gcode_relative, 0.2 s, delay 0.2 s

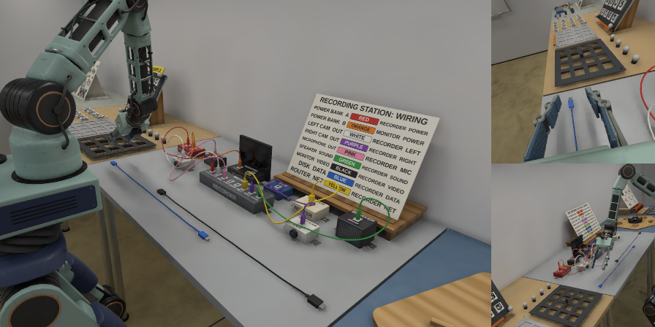R 356 447 115, -1 79 -61, 100 3 2, 59. Base. Camera -103 -822 533, 61 70 -37, 76 -64 3

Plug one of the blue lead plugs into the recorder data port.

G91 G1 X-5.8 Y2.7 Z-11.5 A0.4 B-0.3 C0.0 S59.4
